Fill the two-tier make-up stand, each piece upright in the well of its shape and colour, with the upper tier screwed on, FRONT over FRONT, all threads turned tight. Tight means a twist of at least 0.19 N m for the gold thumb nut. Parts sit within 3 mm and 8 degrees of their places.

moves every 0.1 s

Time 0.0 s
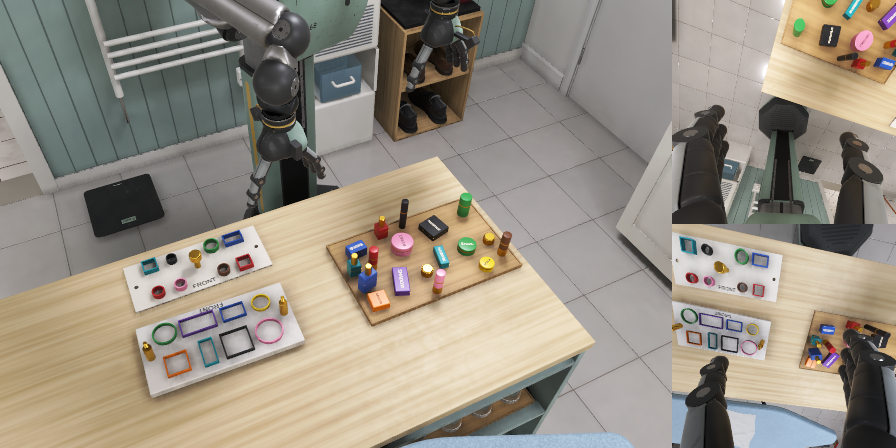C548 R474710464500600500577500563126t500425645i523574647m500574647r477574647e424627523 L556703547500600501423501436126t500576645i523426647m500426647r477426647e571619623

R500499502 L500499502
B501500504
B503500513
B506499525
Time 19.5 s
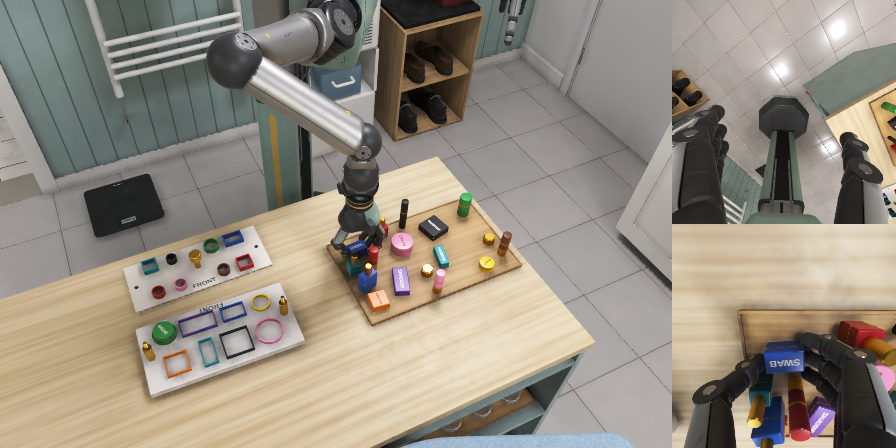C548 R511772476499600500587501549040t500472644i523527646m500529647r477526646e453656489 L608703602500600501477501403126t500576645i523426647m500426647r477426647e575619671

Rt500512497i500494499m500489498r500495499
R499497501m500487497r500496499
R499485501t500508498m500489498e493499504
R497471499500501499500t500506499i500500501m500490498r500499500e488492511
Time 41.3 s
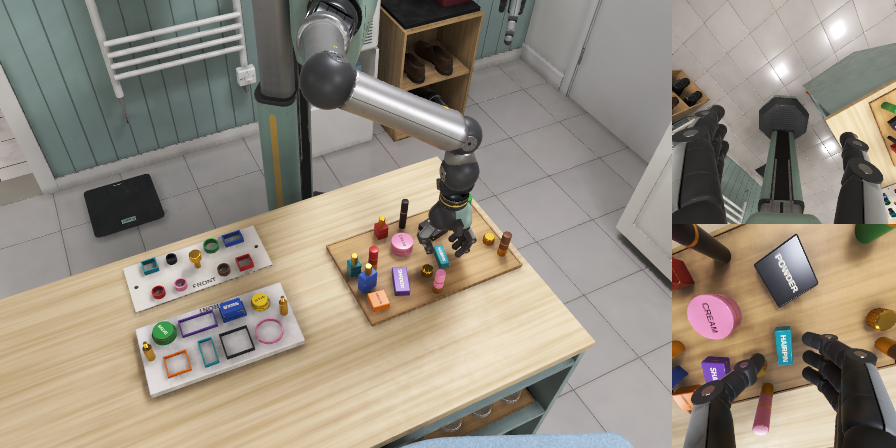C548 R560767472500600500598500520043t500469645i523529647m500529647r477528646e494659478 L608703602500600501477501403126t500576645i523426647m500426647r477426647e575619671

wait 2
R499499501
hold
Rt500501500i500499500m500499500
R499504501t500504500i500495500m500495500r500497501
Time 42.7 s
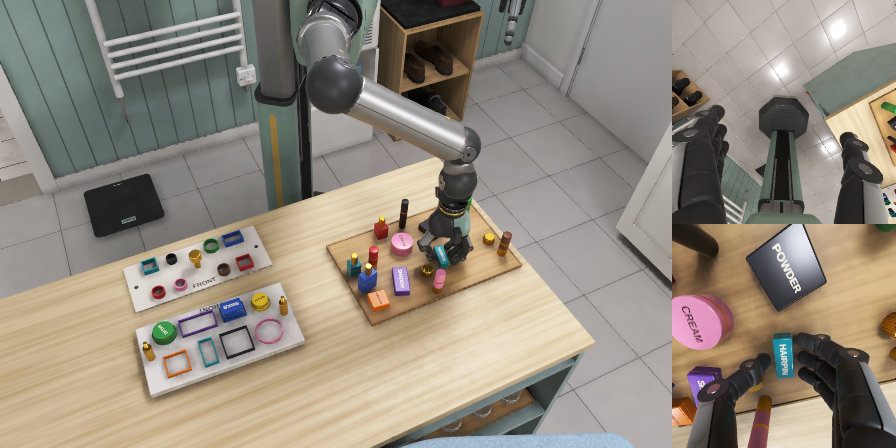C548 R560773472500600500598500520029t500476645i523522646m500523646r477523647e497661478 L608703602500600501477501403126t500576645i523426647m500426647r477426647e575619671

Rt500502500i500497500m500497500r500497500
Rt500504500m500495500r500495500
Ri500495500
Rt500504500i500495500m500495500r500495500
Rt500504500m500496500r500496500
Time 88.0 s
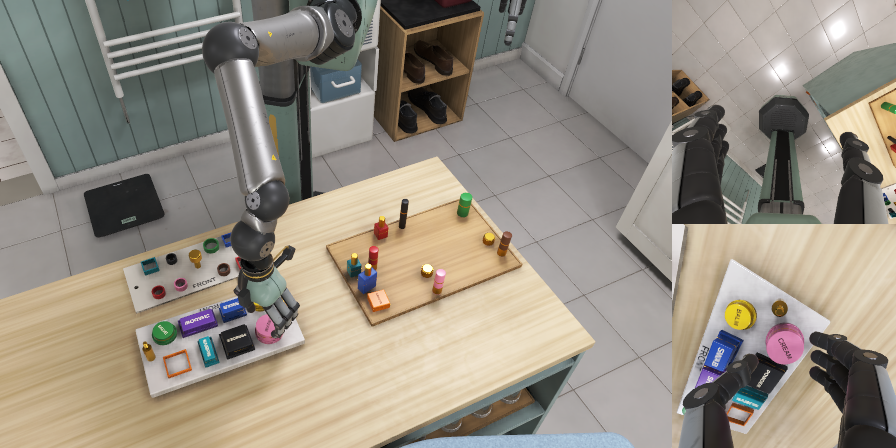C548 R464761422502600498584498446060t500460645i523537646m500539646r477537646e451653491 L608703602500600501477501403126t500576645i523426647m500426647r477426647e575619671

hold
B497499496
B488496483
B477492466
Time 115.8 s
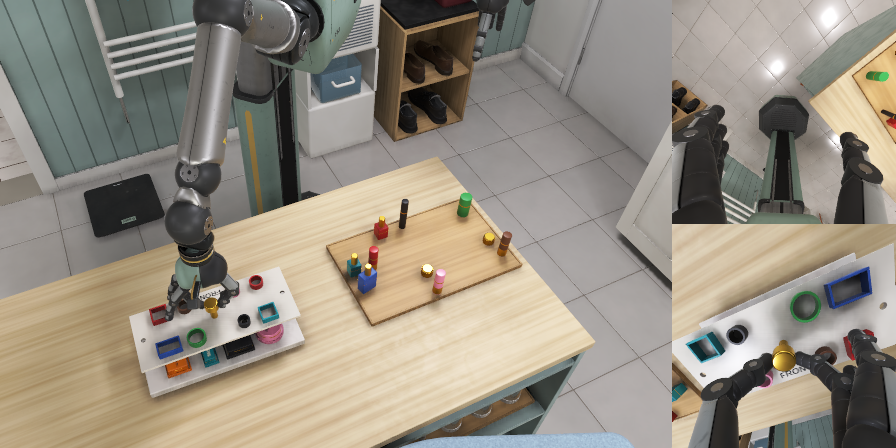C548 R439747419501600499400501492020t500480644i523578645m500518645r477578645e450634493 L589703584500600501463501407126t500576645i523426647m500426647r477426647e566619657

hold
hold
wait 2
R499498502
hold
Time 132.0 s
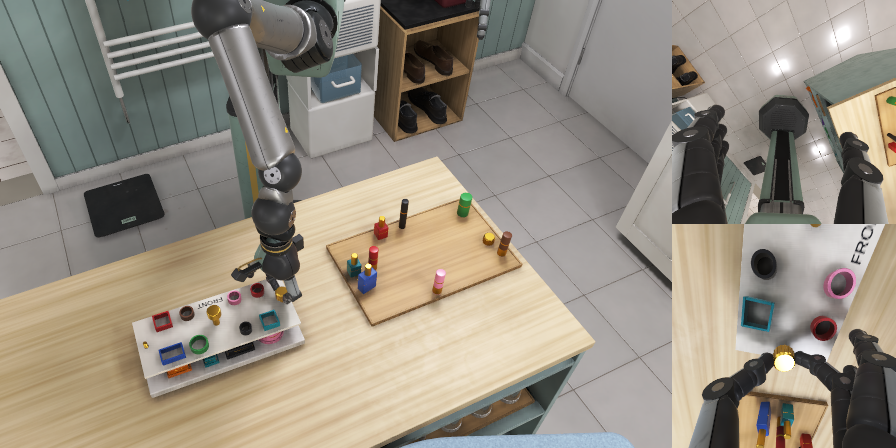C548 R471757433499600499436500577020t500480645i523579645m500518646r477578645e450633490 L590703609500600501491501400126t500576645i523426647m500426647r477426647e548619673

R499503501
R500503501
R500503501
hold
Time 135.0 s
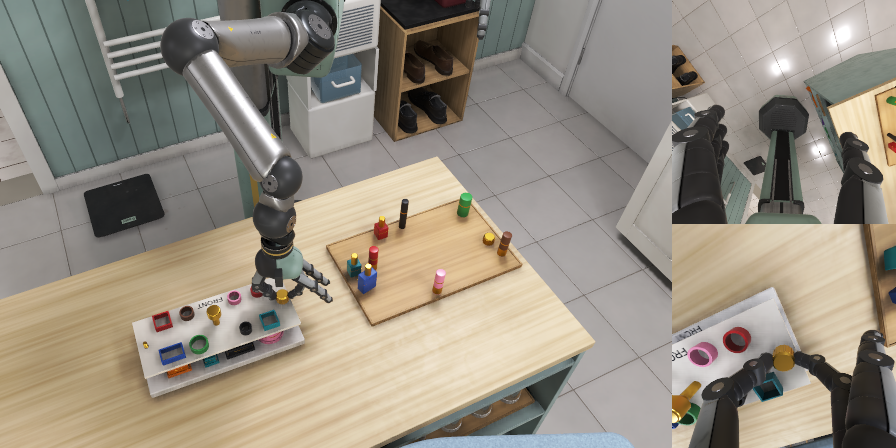C548 R472759433500600499600500497020t500480645i523590639m500517646r477593636e434650488 L590703609500600501491501400126t500576645i523426647m500426647r477426647e548619673

R500499501500551500500e491517498
R500499501500551499500
R500499501500552499500
R499499501500552500500
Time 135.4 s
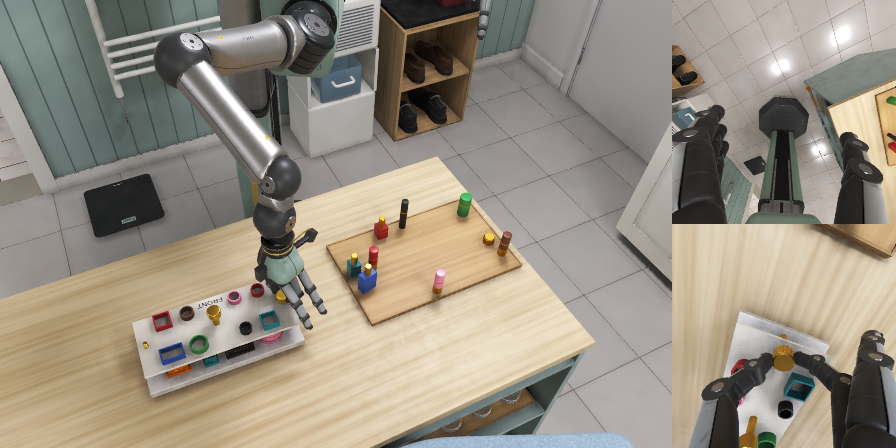C548 R472759433500600499568499427020t500480645i523590639m500517646r477593636e430657488 L590703609500600501491501400126t500576645i523426647m500426647r477426647e548619672

R499499501500550500500
R500499501500551500500
R499499501500548500500e500504498
R499499501500529500500
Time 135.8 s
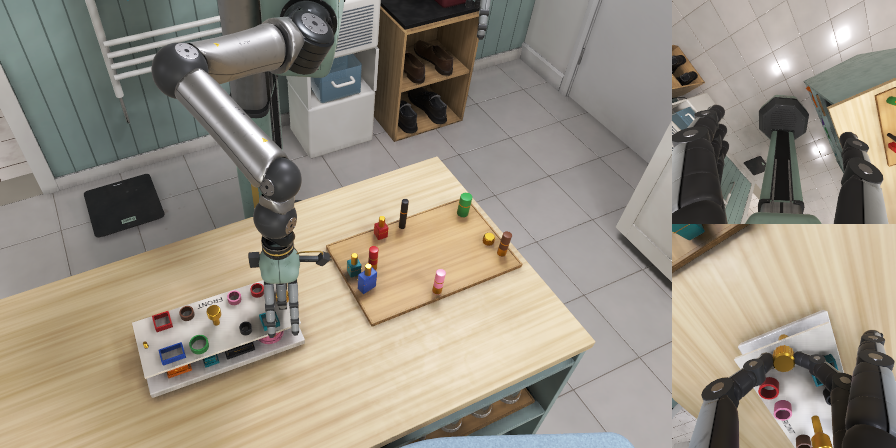C548 R472759433500600499499499400020t500480645i523590639m500517646r477593636e428661488 L590703609500600501491501400126t500576645i523426647m500426647r477426647e548619673

R499499501500510500500e503497499
hold
hold
Rt500506498m500491497r500504497
Rt500502499i500501500m500497499r500501499
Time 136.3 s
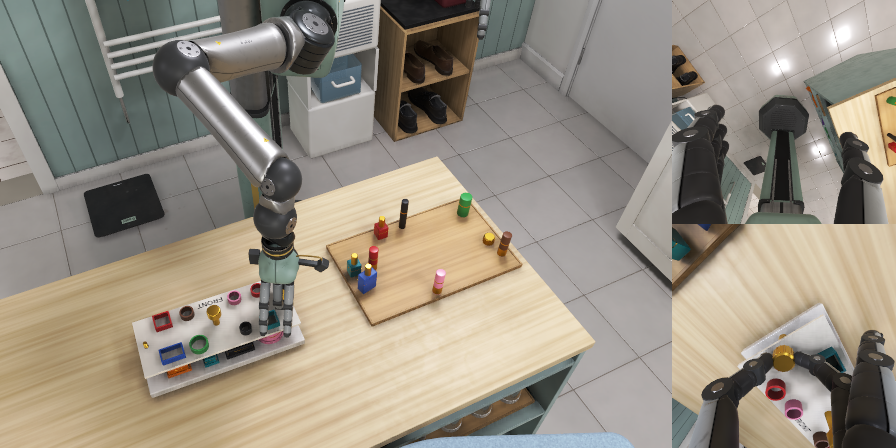C548 R472759433499600499490499400020t500480645i523590639m500518646r477594636e429660488 L590703609500600501491501400126t500576645i523426647m500426647r477426647e548619673

Rt500499500m500501500r500499500
hold
Rt500499500i500500501m500501500r500499501
Rt500499500
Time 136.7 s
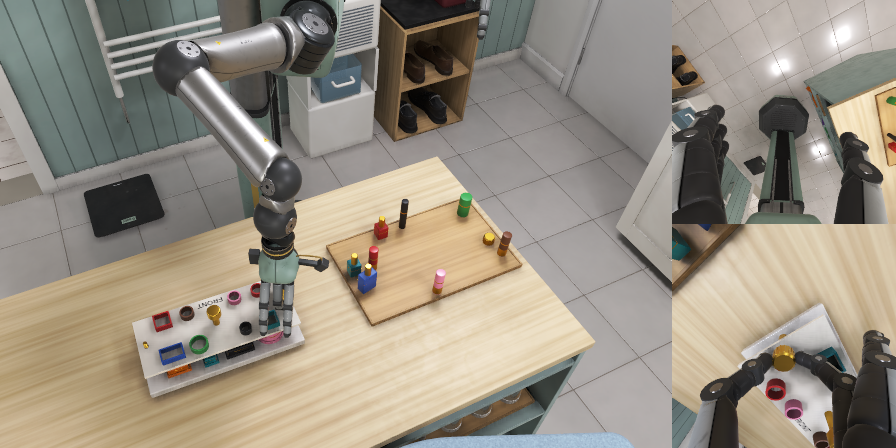C548 R472759433499600499491499400024t500478645i523591639m500520646r477594636e429660488 L590703609500600501491501400126t500576645i523426647m500426647r477426647e548619673

Rt500497500m500503500
Rt500497500
Ri500502498m500502500
Ri500506496m500501500r500504497
Ri500511492m500501500r500507495
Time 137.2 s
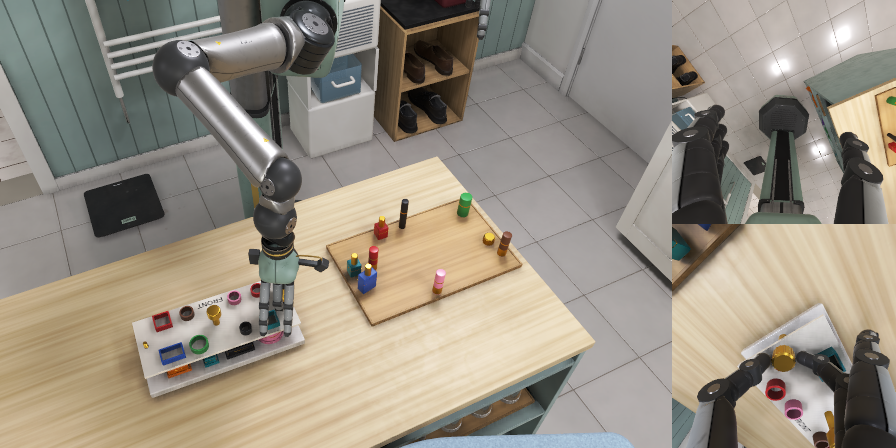C548 R472759433499600499490499400029t500475645i523588641m500522646r477594635e429660488 L590703609500600501491501400126t500576645i523426647m500426647r477426647e548619673

R499498502
R499498502501497499500i500506495r500505496
R499498501501478499500i500504496m500501500r500503498
R499499501500457500500i500505495r500502498
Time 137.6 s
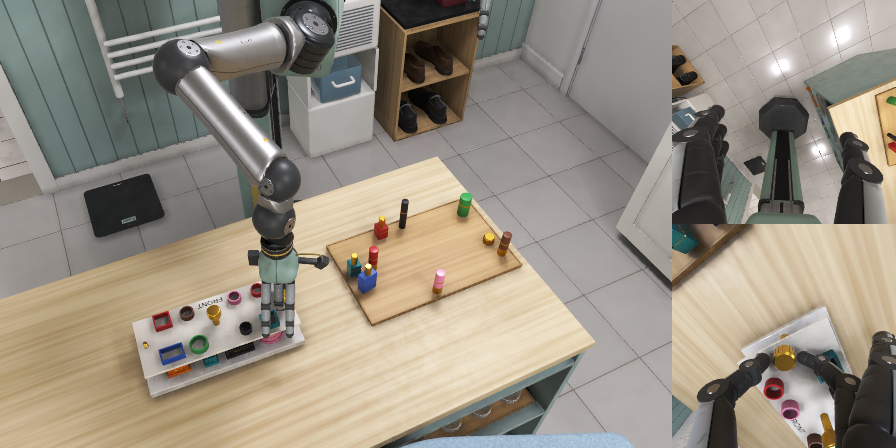C548 R472759433500600500505500400030t500475645i523597634m500523646r477601630e429659488 L590703609500600501491501400126t500576645i523426647m500426647r477426647e548619673

R499499501499448500500i500506495
R499499501500447499500
R499498501500448499500
R499499501500447499500
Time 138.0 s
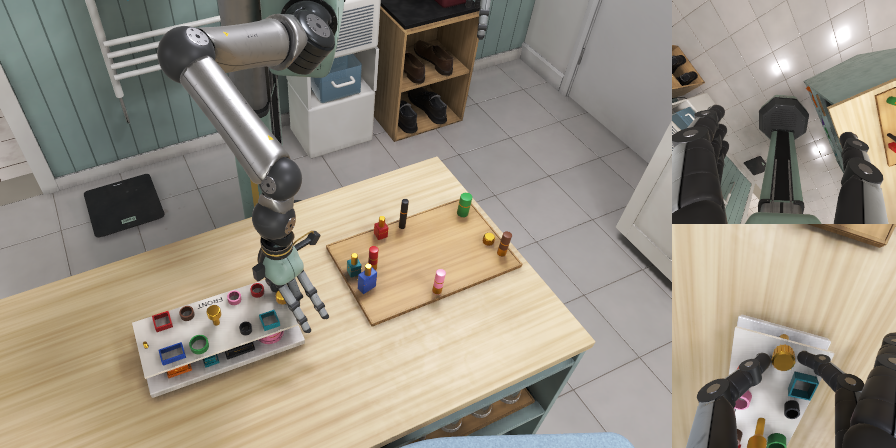C548 R472758433500600500575500434031t500475645i523603629m500523646r477602629e433652488 L590703609500600501491501400126t500576645i523426647m500426647r477426647e548619673

R499499501499448500500
R499499501499447500500
R499499501500447499500
R499499501500447499500
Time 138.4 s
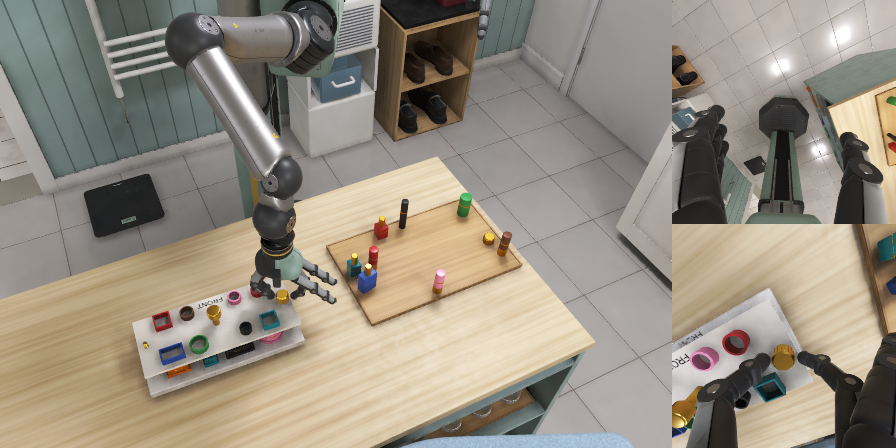C548 R472759433500600500600500509031t500475645i523603629m500523646r477602629e437646488 L590703609500600501491501400126t500576645i523426647m500426647r477426647e548619672

R499498501499447500500
R499498501499447500500
R499499501500448500500
R499500501500448500500
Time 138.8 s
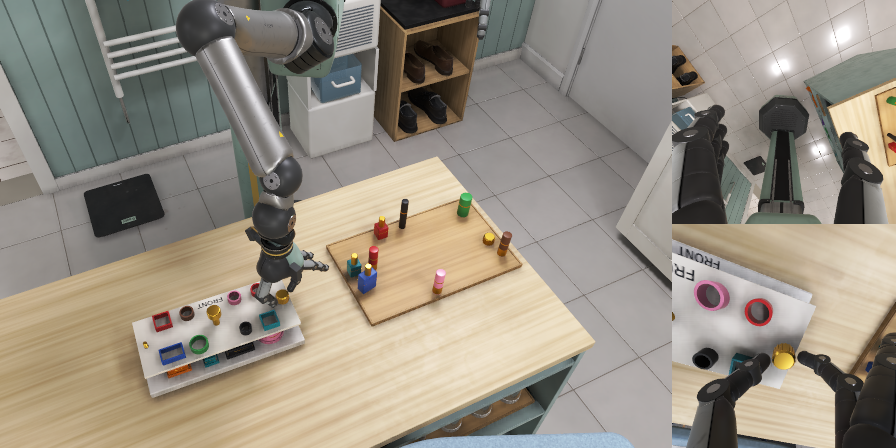C548 R472758433500600500561500579031t500475645i523603629m500523646r477602629e443640489 L590703609500600501491501400126t500576645i523426647m500426647r477426647e548619672

R499499501500447499500
R499499501500447499500
R499499501499448499500e513492499
R499498501499447499500
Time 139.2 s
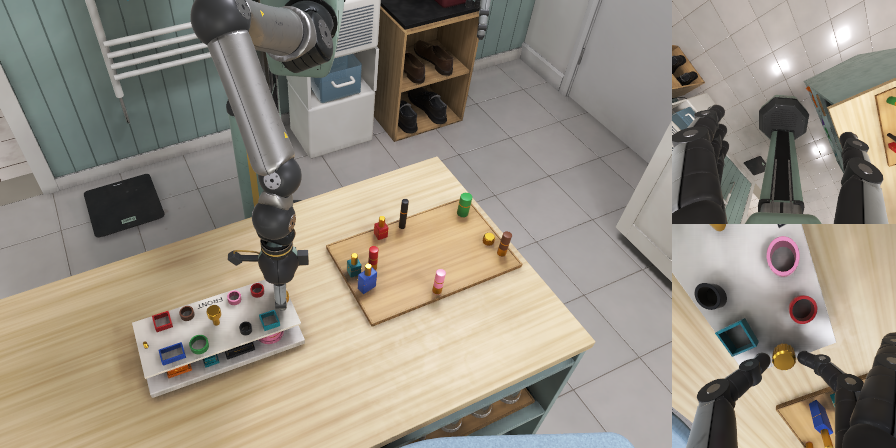C548 R472759433500600500485500599031t500475645i523603629m500523646r477602629e450635489 L590703609500600501491501400126t500576645i523426647m500426647r477426647e548619673

R499498501500448500500
R499499501500448500500
R499499501499447499500
R499499501499447499500
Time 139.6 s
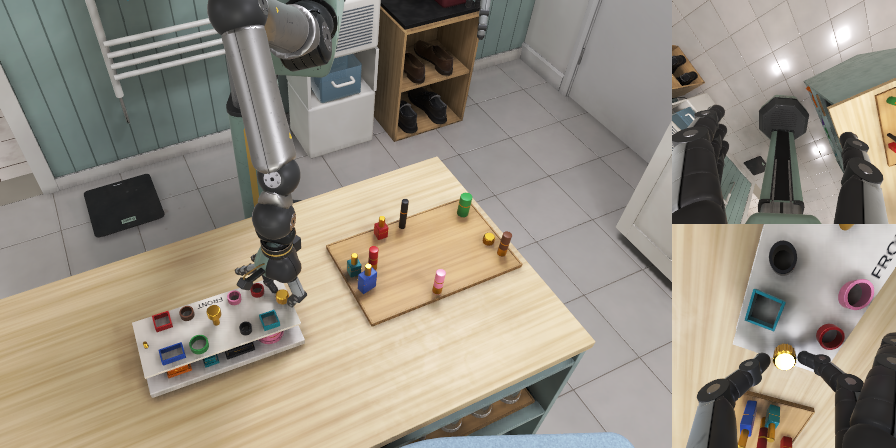C548 R472759433500600500418500557031t500475645i523603629m500523646r477602629e458631489 L590703609500600501491501400126t500576645i523426647m500426647r477426647e548619673

R499499502500448500500
R499499502500447500500
R499499501500447500500
R499499501500447499500
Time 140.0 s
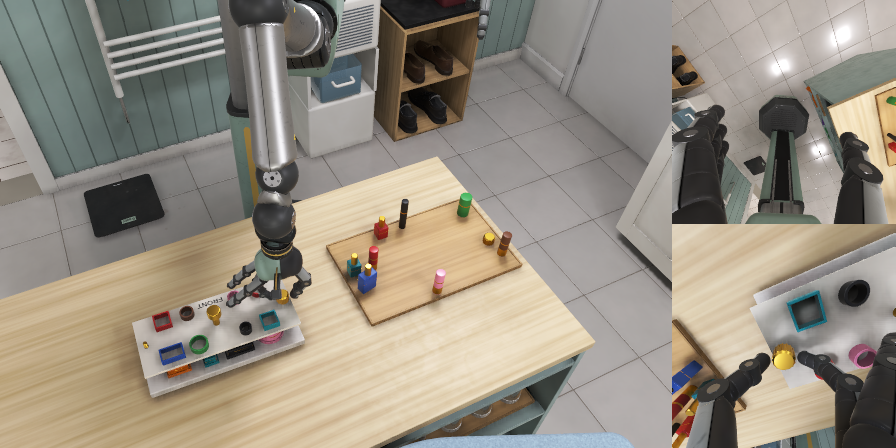C548 R472759433500600500402500480031t500475645i523603629m500523646r477602629e467628488 L590703609500600501491501400126t500576645i523426647m500426647r477426647e548619673

R499499501500446499500e517499498
R499499501499451499500
R499499501499471500500
R499498501500489500500
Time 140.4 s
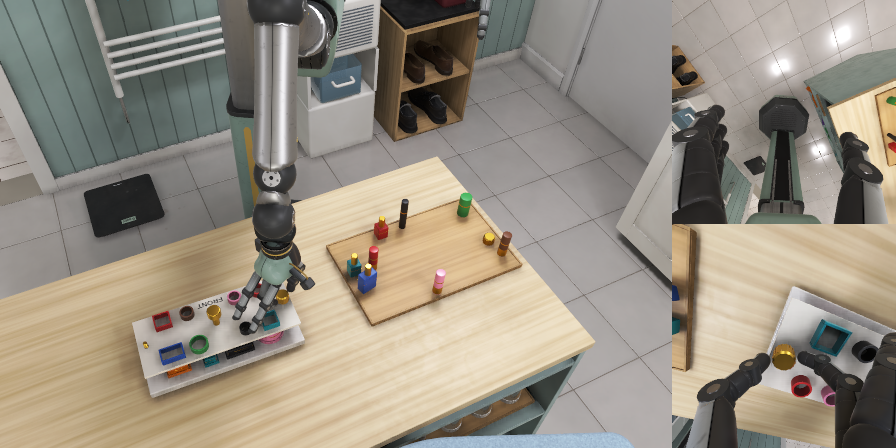C548 R472759433500600500436500423031t500475645i523603629m500523646r477602629e474628488 L590703609500600501491501400126t500576645i523426647m500426647r477426647e548619673

hold
hold
Rt500504501i500502498m500498501r500501499
Rt500503501
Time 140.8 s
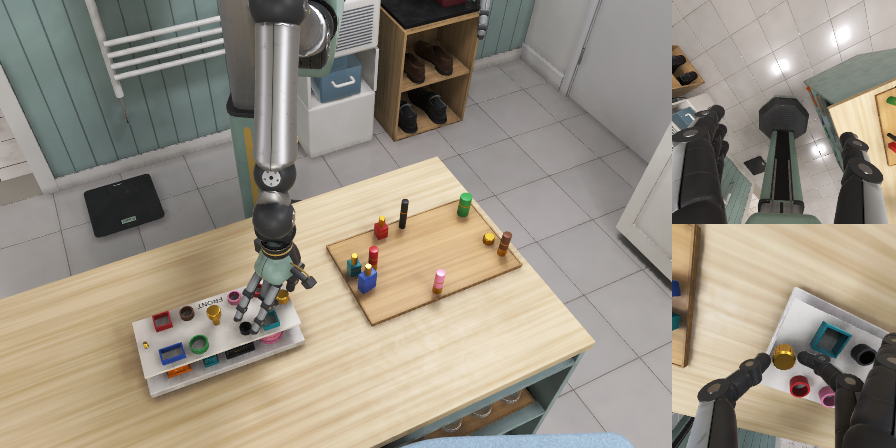C548 R472758433500600500437500422029t500476645i523603628m500523647r477603629e474628488 L590703609500600501491501400126t500576645i523426647m500426647r477426647e548619673

Rt500503501
R499499501t500505500m500498500
Rt500505500m500498501
Rt500506500m500498501
Rt500506500m500497501
Rt500507499m500496500
Rt500508498m500495499
Rt500510497
Rt500510496
Rt500510496
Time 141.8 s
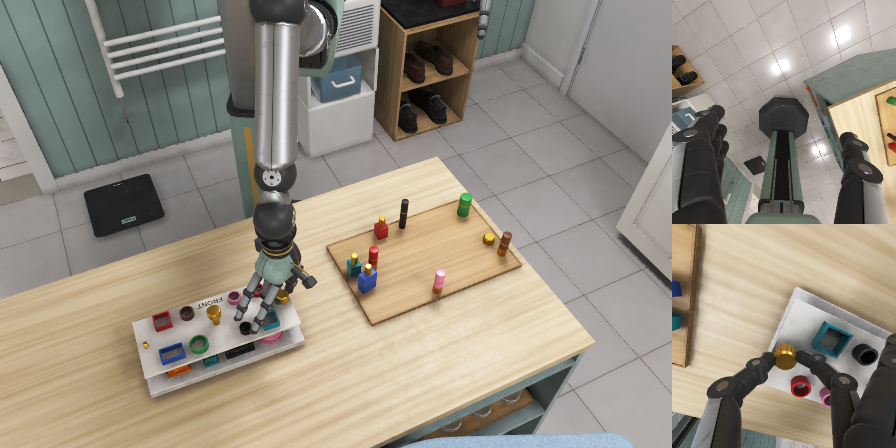C548 R472758434500600500437500422021t500482646i523605627m500521649r477603628e474628488 L590703609500600501491501400126t500576645i523426647m500426647r477426647e548619673

R498500500500504500500t500510496
R498499500500523500500
R498499499500543500500
R498499499499552500500
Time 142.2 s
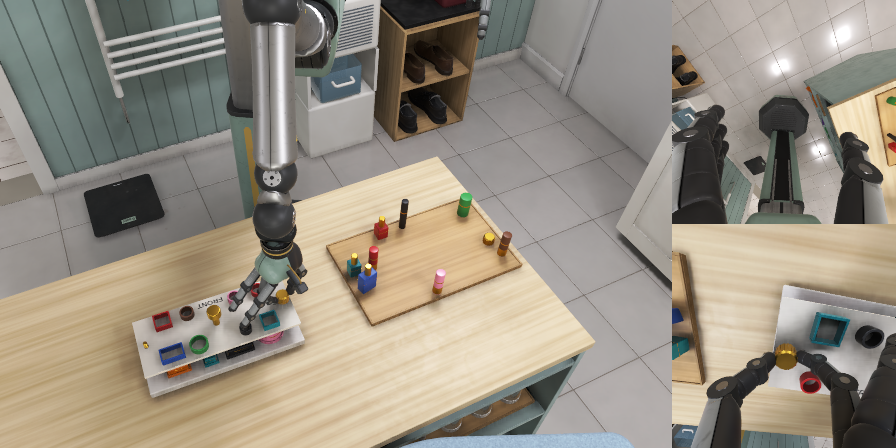C548 R472759434501600501415501448021t500482646i523605627m500521649r477603628e470628488 L590703609500600501491501400126t500576645i523426647m500426647r477426647e548619673

R497499499499553501500
R497499499500554501500
R497499499500555500500
R497499500500555500500
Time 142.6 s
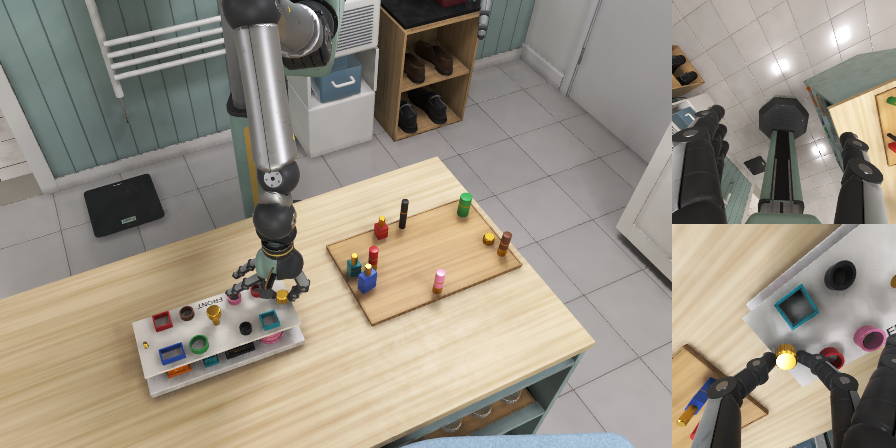C548 R472759433501600500403501525021t500483646i523605627m500521649r477603628e462630489 L590703609500600501491501400126t500576645i523426647m500426647r477426647e548619673

R497499500500554501500
R497499501500554501500
R497499501500554500500e478511499
R496499501500554500500
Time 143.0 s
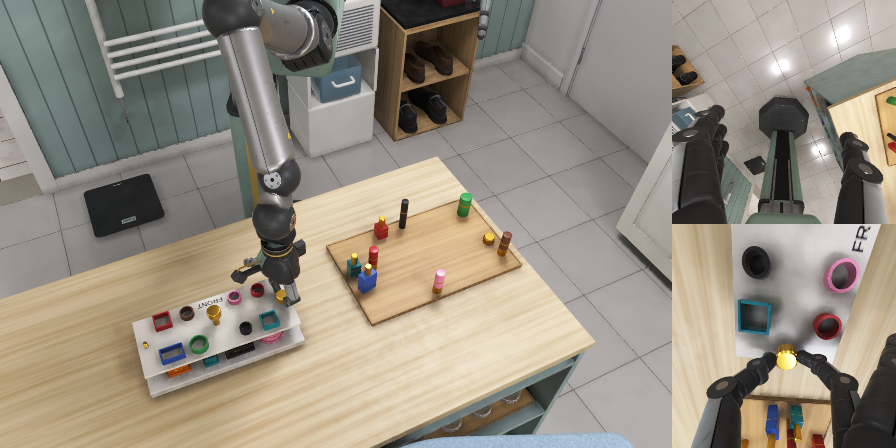C548 R472759433501600500452501588021t500483646i523605627m500522649r477603628e453633489 L590703609500600501491501400126t500576645i523426647m500426647r477426647e548619673

R496499502500554500500
R497499502501553501500
R498499503501554501500
R498499503500554500500
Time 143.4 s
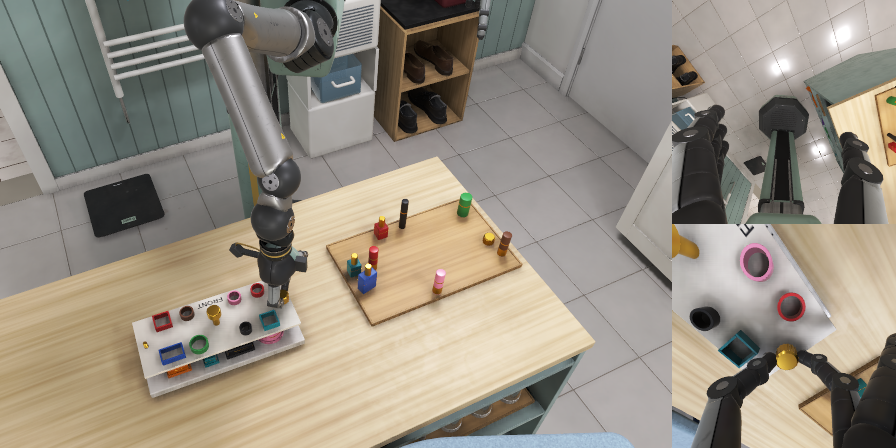C548 R471759432500600500532500595021t500483645i523605627m500522649r477603628e445638489 L590703609500600501491501400126t500576645i523426647m500426647r477426647e548619673

R498499503500553500500
R499499503501553500500
R500500503501554500500
R500499503500554501500
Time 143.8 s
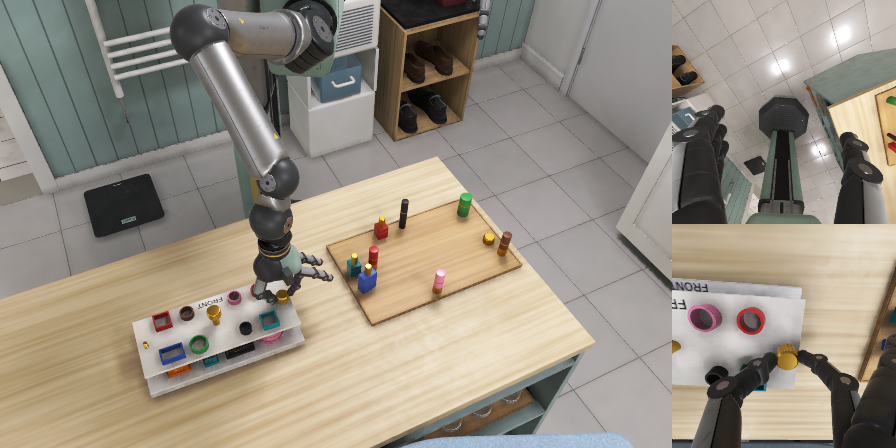C548 R471759433501600500591499542021t500484645i523605627m500522649r477603628e439644489 L590703609500600501491501400126t500576645i523426647m500426647r477426647e548619673

R501499503500553501500
R501499502500553500500
R501499502500553500500
R501499501500554500500
